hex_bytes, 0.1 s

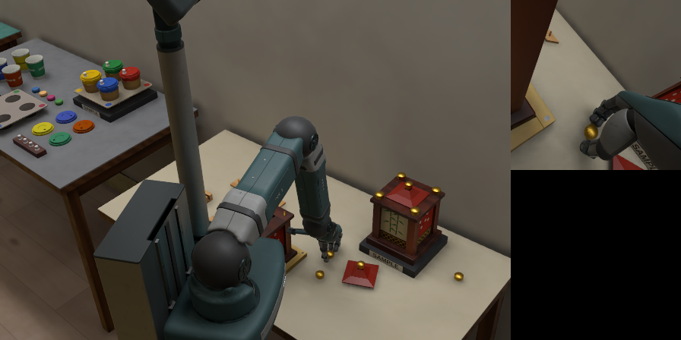R 132 1343 1412, 0 100 0, 49 0 87, 36, tips 15 21 124, 23 73 126, 7 73 125. Base. Camera 1361, -4 59 81, 100 7 0

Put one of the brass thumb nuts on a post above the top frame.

800800800800800800C577FF8538008007B28008007B2800800800800
